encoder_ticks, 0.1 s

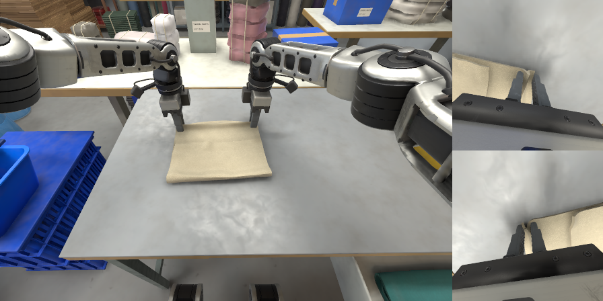R joints 87 3 -106 34 -75 79 -64, 594 -87 756, -4 4 -100, -100 -5 3, 14. L joints 94 15 -119 51 -66 71 -55, 578 143 756, -3 -4 -100, 100 6 -3, 18. Torso joints 288. Base. Head 0 49. Camera 117 0 1158, 66 0 -75, 0 -100 0
3033,2085,842,2434,1195,2944,1325,14,3114,2215,694,2632,1300,2859,1417,18,288,0,0,2048,2048,2602

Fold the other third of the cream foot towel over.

3036,2107,838,2483,1190,2933,1350,7,3119,2226,691,2659,1295,2851,1430,9,288,0,0,2048,2048,2601
